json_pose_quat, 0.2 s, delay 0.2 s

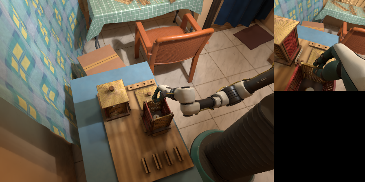R 534 -427 208, 44 -5 -90, -18 -98 -3, 2, tips 16 37 125, 25 53 127, 7 54 125, -10 43 58, -21 41 53. Base. Camera 844 -23 1100, -23 -47 -85, -91 42 1
{"arm": {"position": [0.534, -0.427, 0.208], "rotation": [0.005, 0.969, -0.094, 0.227], "gripper": 0.002, "thumb": [0.016, 0.037, 0.125], "index": [0.025, 0.053, 0.127], "middle": [0.007, 0.054, 0.125], "ring": [-0.010, 0.043, 0.058], "little": [-0.021, 0.041, 0.053]}, "base": [0.000, 0.000, 0.000]}

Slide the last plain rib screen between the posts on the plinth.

{"arm": {"position": [0.534, -0.427, 0.201], "thumb": [0.016, 0.036, 0.125], "index": [0.025, 0.054, 0.127], "middle": [0.007, 0.055, 0.125], "ring": [-0.010, 0.042, 0.057]}}
